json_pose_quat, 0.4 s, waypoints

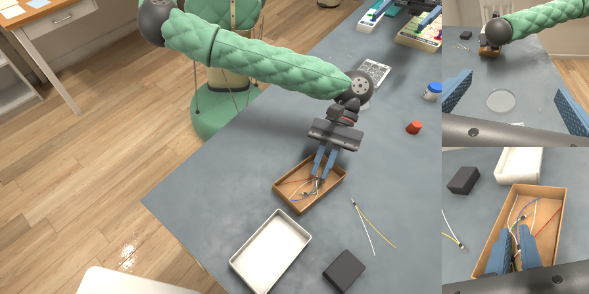R 920 282 41, 75 -34 -57, -41 -91 0, 13. L 534 513 201, 66 -69 -30, -75 -65 -14, 110. Camera 1230 96 571, -58 -8 -81, -6 100 -6
{"right": {"position": [0.920, 0.282, 0.041], "rotation": [0.098, 0.866, -0.187, 0.454], "gripper": 0.013}, "left": {"position": [0.534, 0.513, 0.201], "rotation": [0.195, 0.715, -0.372, 0.560], "gripper": 0.110}}

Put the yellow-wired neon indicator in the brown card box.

{"right": {"position": [0.938, 0.321, 0.072], "rotation": [0.038, 0.905, -0.073, 0.418], "gripper": 0.026}, "left": {"position": [0.533, 0.513, 0.201]}}
